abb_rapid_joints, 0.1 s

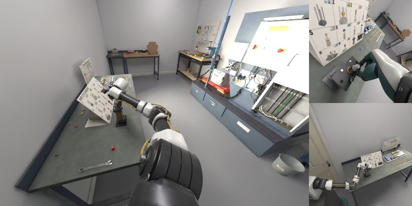R joints 20 62 82 36 -76 39, 457 -662 1037, 1 0 -100, 69 -72 1, 2, tips 15 34 124, 17 57 126, 7 45 70, -10 42 62, -21 40 56. Torso joints 391. Base. Head -74 35. Camera 21 -92 1510, 21 -79 -58, -96 -27 1
MoveAbsJ [20.3,61.7,81.9,36.3,-75.6,38.9], vmax, fine, tool0;
g_MoveTo 1.6;
Set_thumb [15.0,34.3,124.4];
Set_index [17.2,56.9,125.6];
Set_middle [6.8,44.7,69.6];
Set_ring [-10.1,41.7,62.2];
Set_little [-21.3,40.5,56.5];
Set_torso [390.8];
Set_base [0.0,0.0,0.0];
Set_head [-74.5,34.8];

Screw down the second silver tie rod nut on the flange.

MoveAbsJ [20.2,61.6,82.0,36.3,-75.6,38.9], vmax, fine, tool0;
g_MoveTo 0.0;
Set_thumb [18.0,33.3,124.4];
Set_index [15.2,57.9,125.6];
Set_middle [6.8,44.6,68.7];
Set_ring [-10.1,41.7,62.4];
Set_little [-20.9,40.5,56.4];
Set_head [-74.4,34.9];
